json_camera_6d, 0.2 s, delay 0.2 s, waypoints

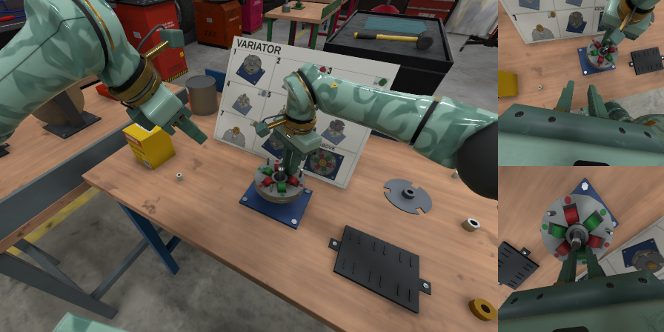R 105 0 560, -1 71 71, -51 -61 60, 19. L -102 -64 414, 40 38 83, 60 58 -55, 27. Base. Camera 519, 0 -70 -72
{"right": {"position": [0.105, 0.000, 0.560], "rotation": [-0.857, 0.356, -0.371, -0.514, -0.613, 0.600], "gripper": 0.019}, "left": {"position": [-0.102, -0.064, 0.414], "rotation": [0.692, -0.722, 0.002, 0.602, 0.576, -0.553], "gripper": 0.027}, "base": [0.000, 0.000, 0.000]}

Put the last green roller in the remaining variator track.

{"right": {"position": [0.105, 0.000, 0.560], "rotation": [-0.860, 0.353, -0.367, -0.509, -0.621, 0.596], "gripper": 0.029}, "left": {"position": [-0.102, -0.065, 0.414], "rotation": [0.689, -0.724, 0.003, 0.605, 0.573, -0.554], "gripper": 0.027}, "base": [0.000, 0.000, 0.001]}
